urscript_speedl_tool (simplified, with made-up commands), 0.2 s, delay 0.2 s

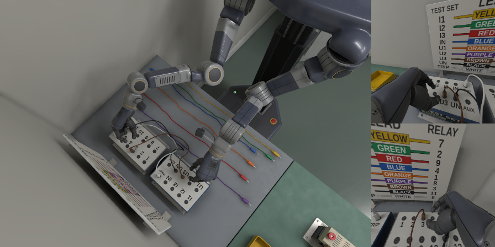R -274 931 272, 16 85 -50, -88 -11 -46, 10, tips 15 29 124, 15 64 125, 6 44 74, -10 40 65, -22 40 60. L -21 933 130, -54 84 -4, 14 14 98, 9, tips 16 -30 124, 15 -64 126, 7 -44 68, -10 -41 62, -21 -39 55. Base. Camera 1082, -4 94 34, 100 5 0

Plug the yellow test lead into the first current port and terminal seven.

right: speedl(in_tool([-0.060, -0.118, -0.111, 0.03, -0.66, -0.18]), a=5)
right: rq_move(231)
right: set_thumb([0.000, 0.000, 0.000])
right: set_index([0.000, 0.000, 0.000])
right: set_middle([0.000, 0.000, 0.000])
right: set_ring([0.000, 0.000, 0.000])
right: set_little([0.000, 0.000, 0.000])
left: speedl(in_tool([-0.086, 0.055, -0.120, -0.05, -0.63, 0.30]), a=5)
left: rq_move(232)
left: set_thumb([0.000, 0.000, 0.000])
left: set_index([0.000, 0.000, 0.000])
left: set_middle([0.000, 0.002, 0.006])
left: set_ring([0.001, 0.000, 0.005])
left: set_little([0.000, 0.000, 0.000])
set_base([0.000, 0.000, 0.00])
